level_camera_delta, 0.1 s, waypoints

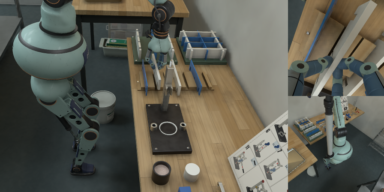R 107 686 1033, 1 100 -1, 100 0 9, 4, tips 0 -14 146, 7 6 144, -3 6 145. Base. Camera 1556, 4 64 77, 100 -7 0

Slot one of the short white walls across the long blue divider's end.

R500473505500500500522t500526483i474483477m528481473 B500500500
